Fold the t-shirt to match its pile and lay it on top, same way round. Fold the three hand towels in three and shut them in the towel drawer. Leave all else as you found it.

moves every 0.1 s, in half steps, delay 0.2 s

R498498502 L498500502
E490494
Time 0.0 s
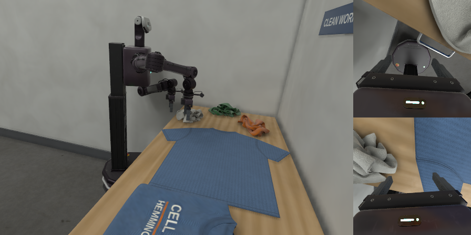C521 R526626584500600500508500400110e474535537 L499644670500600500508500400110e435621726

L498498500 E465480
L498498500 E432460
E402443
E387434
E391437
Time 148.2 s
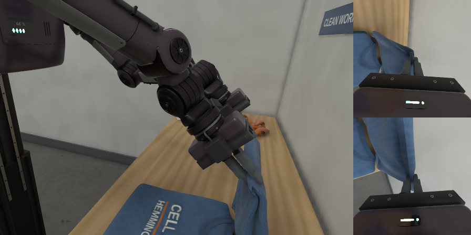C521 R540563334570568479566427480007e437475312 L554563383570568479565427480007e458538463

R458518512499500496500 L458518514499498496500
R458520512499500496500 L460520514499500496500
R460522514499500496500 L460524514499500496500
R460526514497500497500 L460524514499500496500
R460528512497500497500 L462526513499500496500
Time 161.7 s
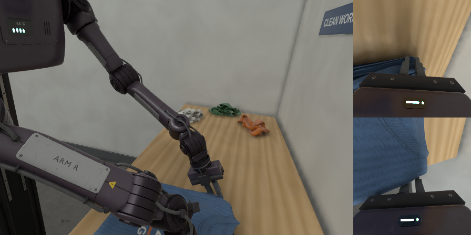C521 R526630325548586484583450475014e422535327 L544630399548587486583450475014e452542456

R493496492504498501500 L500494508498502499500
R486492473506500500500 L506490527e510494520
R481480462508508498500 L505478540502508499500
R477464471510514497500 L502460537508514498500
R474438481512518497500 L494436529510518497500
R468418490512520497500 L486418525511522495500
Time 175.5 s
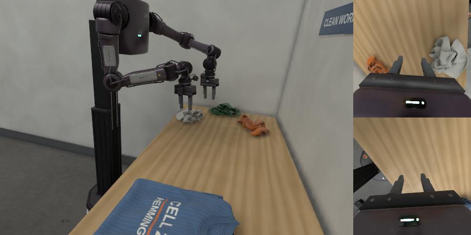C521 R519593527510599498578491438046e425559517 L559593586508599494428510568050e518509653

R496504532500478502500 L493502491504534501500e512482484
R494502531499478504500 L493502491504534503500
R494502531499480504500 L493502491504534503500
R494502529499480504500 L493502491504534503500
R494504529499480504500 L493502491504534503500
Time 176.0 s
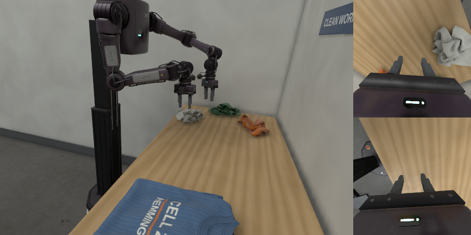C521 R518594536506600499589494456046e428558520 L558595584504600496454506588050e522506649

R494504531501480504500 L493502491504534503500
R494502529501480504500 L493502491504534501500e513482476
R494502527499482504500 L493500491504532501500e516476474
R495500523500486502500 L495500493504526501500
R496500516500488502500 L495500493502518500500
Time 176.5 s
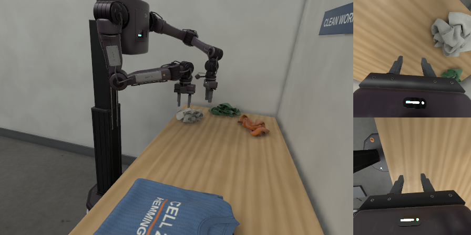C521 R517596545502600500596498474046e430558523 L557596581501600498485502599050e524503644

R497500510500492502500 L496500497502512500500
L496498497
hold
hold
hold
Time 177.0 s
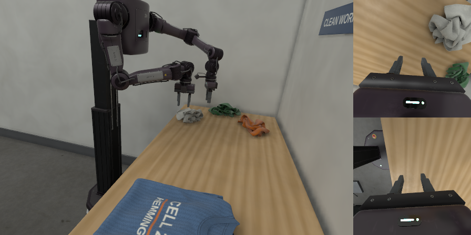C521 R517596548500600500598500481046e432558524 L557596580500600500498500600050e525502642

hold
hold
R498500498 L496500497
hold
L496498497
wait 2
B500500501
B500502508
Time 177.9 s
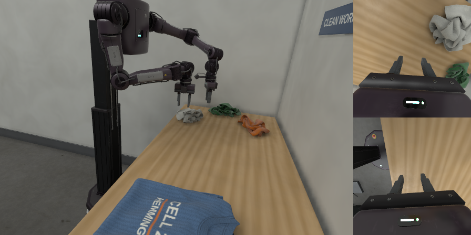C521 R517596548500600500598500481046e432558524 L557596580500600500498500600050e525502641

B500505521
B499508536
B499511549
B498513560
B498515567
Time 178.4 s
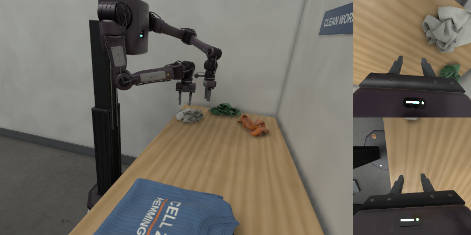C521 R519596557500600500599500489046e435558527 L556596593500600500490500599050e521502649

B498515570
B498515569
B498514565
B499513558
B499511548
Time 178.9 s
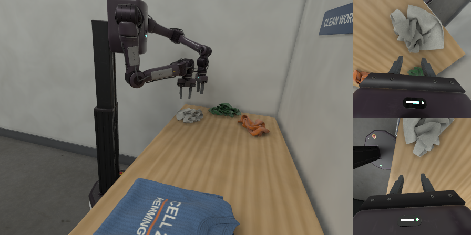C521 R521596592500600500599500515046e447558540 L548596636500600500465500594050e500502680

B499508535
B500504520
hold
hold
hold
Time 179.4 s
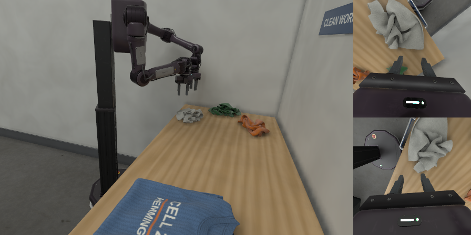C521 R518596610500600500596500528046e453558549 L538596657500600500452500588050e483502696

hold
hold
hold
hold
hold
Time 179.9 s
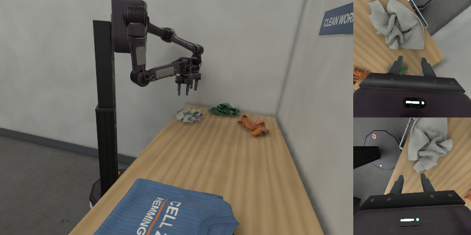C521 R518596610500600500596500528046e453558549 L539596656500600500452500588050e483502696

hold
R498502496 L498500496
R497510498e503510502 L498510499e502512497
R498524499e505526503 L497524500e502528497
R498538499e505538503 L497538498e502540497
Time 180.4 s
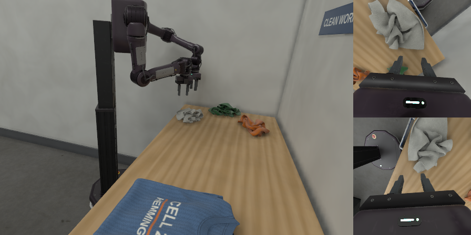C521 R518597610500600500596500528046e453558549 L539596656500600500452500588050e483502696

R498548499e504542501 L500548497e503546495
R500550497e503542500 L500550497e503546495
R498544496e503540502 L497540498e502542497
R498540496e503540502 L497538498e502540497
R497536498e503540502 L498536499e502540497
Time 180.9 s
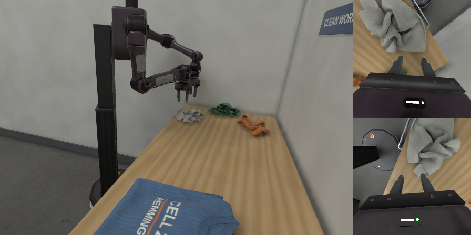C521 R519609610500600500596500528046e454567549 L539609656500600500452500588050e483512696

R498536499e505540503 L498536499e502540497
R498540499e505540503 L498538499e502542497
R500540497e502540504 L497540498e502542497
R500532497e503540507 L497532498e502538497
R497518498e503532507 L500516497e503528500
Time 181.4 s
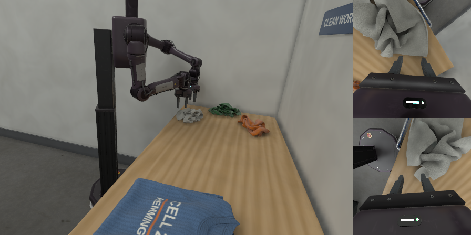C521 R518620610500600500596500528046e454579549 L539620657500600500452500588050e483523696

hold
hold
L497500498
hold
hold
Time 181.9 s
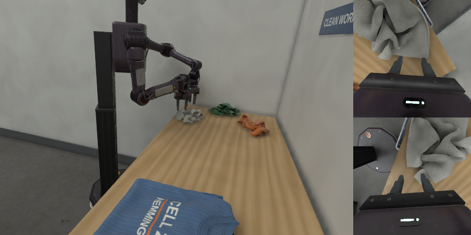C521 R518623610500600500596500528046e453585549 L539623656500600500452500588050e483529697

R500506507500500500497 L495504507500498500500
R498514516500502500497 L488512516500494500500
R499520522 L484520523500492500500
R500524524 L484526526500490500500
R499528522501502498500 L488528521500490500500
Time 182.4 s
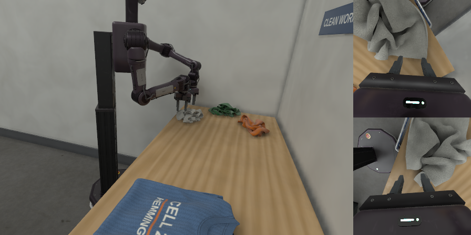C521 R518626612500600500596500527046e455585550 L538626659500600500450500586050e482530698

R500530514 L490530515500490500500
R501532508502502501500 L493532510500492500500
R499534504 L497534505
R499534502 L496532502501498498500
R500532500 L497532500
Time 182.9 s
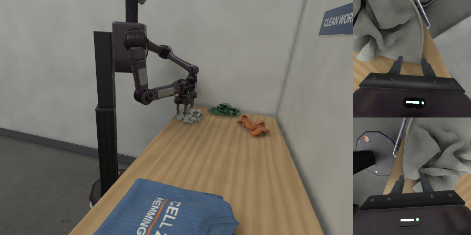C521 R519634617500600500597500526043e458584551 L535634664500600500443500582050e479533699

R501526498 L497526500500498500500
R500520497 L498518499
hold
R498504499 L498502496
hold
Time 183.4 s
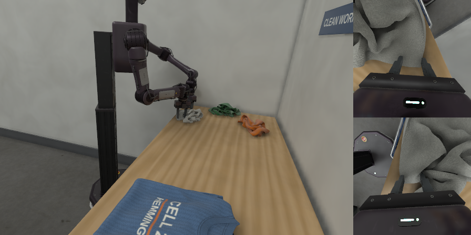C521 R519642618500600500597500526043e460584550 L535642665500600500442500581050e479537697

hold
L500498500
hold
hold
L500496500
hold
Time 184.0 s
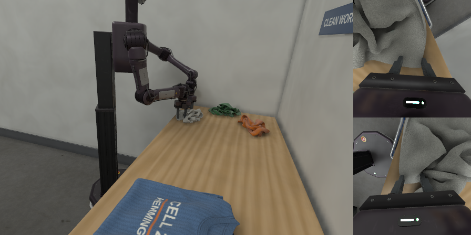C521 R519642618500600500597500526043e460584550 L535642665500600500442500581050e479537697

hold
L498500499
hold
hold
L498502499
R497504498 L498504499
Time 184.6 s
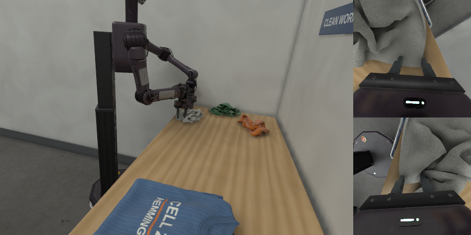C521 R519642618500600500597500526043e460584550 L535642665500600500442500581050e479537697

L500504497
L500504497
hold
hold
R500506497
hold
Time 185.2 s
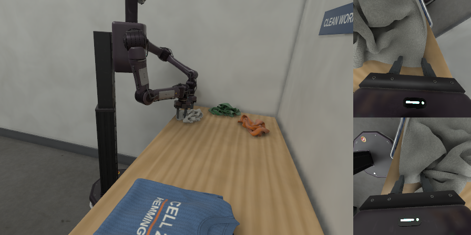C521 R519642618500600500597500526043e460584549 L535643665500600500442500581050e479538697

R497504498
hold
hold
R497504498499500502497 L497502498500500500497
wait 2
R497506498500500500497 L498504499500500500497
hold
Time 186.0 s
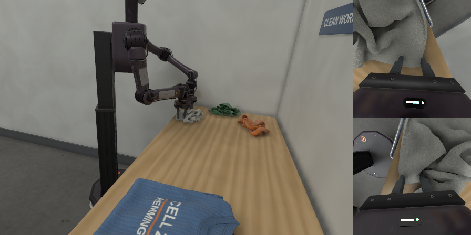C521 R519642618500600500597500526040e460584550 L535643665500600500442500581047e479538697

R496504495499500502497 L496502499502500501497
hold
R495504497499500502497 L497504500500500500497
R495506497
R495506497499500502497 L496502499500500500497
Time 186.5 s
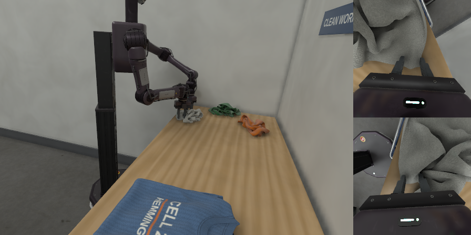C521 R519642618501600500597499526031e460584549 L535643665500600500442500581039e479538697

hold
R495504497500500503497 L498504499502500501497
hold
R495506497499500502497 L496502499500500500497
hold
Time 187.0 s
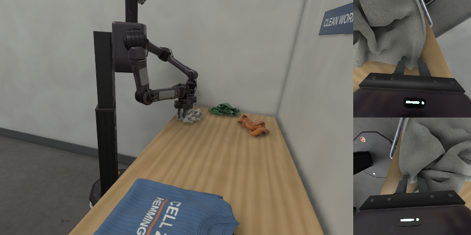C521 R519642618501600501597499525026e460584549 L535643665500600500442500581033e479538697

R496506495499500502497 L496504499502500501497
hold
R495506497499500502497 L497502500500500500497
hold
R495506497499500502497 L496502499500500500497
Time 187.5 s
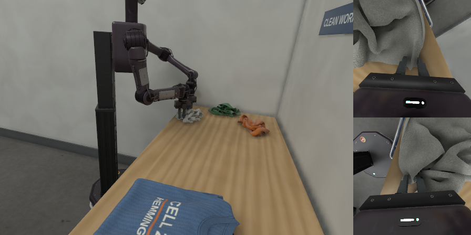C521 R519642618501600501597499526018e460584549 L535643665500600500442500581024e479538697

hold
R495504497499500502497 L497504498502500501497
hold
R495506497499500502497 L497502498500500500497
hold
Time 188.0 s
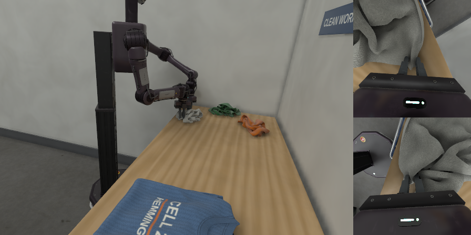C521 R519642618501600500597499525013e460584549 L535643665500600500442500581019e479538697

L497502500500500500497
hold
L496504499502500501497
hold
L496502499500500500497
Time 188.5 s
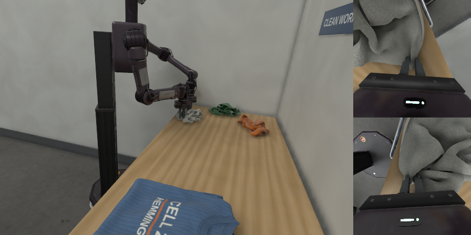C521 R519642618501600500597499525012e461584550 L535643665501600500442501581012e479538697

hold
L497504500502500501497
hold
hold
hold
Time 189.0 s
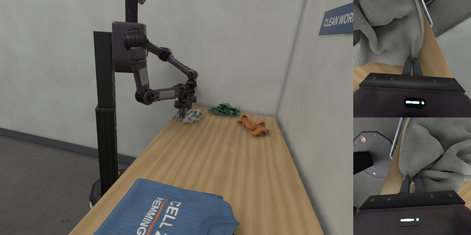C521 R519642618501600500597499525012e461584550 L535643665500600500442500581005e479538697

hold
L496504499500500500508
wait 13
R495506497499500502495 L497506500500500500492
hold
hold
hold
